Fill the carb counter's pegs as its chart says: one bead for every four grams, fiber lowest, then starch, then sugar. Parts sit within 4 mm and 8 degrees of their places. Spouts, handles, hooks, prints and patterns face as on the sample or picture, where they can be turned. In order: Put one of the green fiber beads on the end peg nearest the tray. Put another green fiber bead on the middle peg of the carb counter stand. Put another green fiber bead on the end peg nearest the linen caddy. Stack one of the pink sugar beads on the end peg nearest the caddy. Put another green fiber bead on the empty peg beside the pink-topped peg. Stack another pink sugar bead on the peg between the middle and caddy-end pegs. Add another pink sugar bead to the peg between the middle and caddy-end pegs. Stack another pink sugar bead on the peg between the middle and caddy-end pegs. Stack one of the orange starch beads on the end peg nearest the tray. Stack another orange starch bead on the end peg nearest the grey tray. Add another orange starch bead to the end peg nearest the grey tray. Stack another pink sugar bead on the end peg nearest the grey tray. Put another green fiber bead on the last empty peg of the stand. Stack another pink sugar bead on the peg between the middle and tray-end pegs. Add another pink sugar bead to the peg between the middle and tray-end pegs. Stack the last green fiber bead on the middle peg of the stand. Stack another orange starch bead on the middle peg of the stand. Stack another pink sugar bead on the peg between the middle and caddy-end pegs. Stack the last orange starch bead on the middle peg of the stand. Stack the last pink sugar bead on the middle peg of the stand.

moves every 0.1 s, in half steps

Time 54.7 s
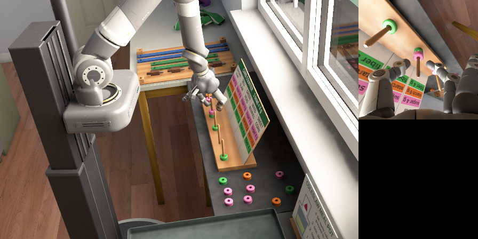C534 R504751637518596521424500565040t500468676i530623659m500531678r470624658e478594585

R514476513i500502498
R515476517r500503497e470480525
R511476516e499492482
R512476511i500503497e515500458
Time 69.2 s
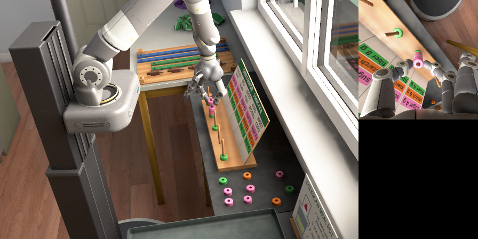C534 R502745636500600499424500565023t500476675i530608670m500522678r470595676e483598577

R500524500t500501500m500498500
R500516500t500499500m500501500
R500508500t500498500m500502500
Rt500496500m500503500
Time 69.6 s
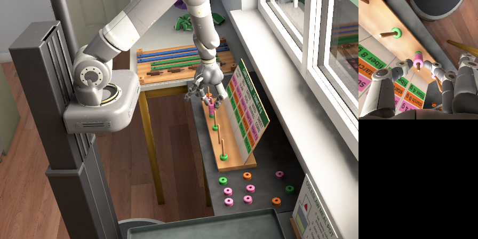C534 R503748636500600499424500565026t500474676i530608670m500524678r470595676e485600579

Rt500495500m500504500
R499500498t500494500i500508494m500506500r500514492
Rr500517491
Ri500509493r500520488
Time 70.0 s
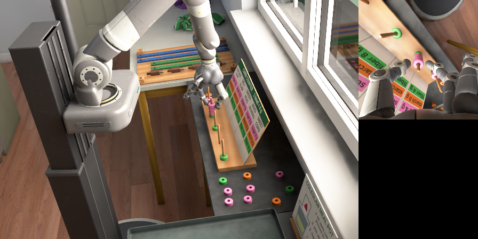C534 R503748635500600499424501565037t500469676i530614666m500529678r470608670e485600579

R500496500i500510492m500502500r500516489
R501486504t500499500i500509493r500513490
R503474510
R510456526500496500500i500503497r500505495
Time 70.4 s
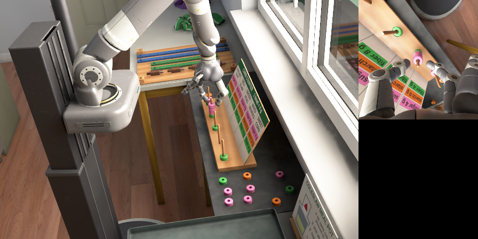C534 R503744637500600500424501564040t500468676i530622659m500530678r470623659e484599578

R515442546500488500500
R516442564501478502500i500503497r500502498
R514454577501472502500i500504496
R507476590500470500500
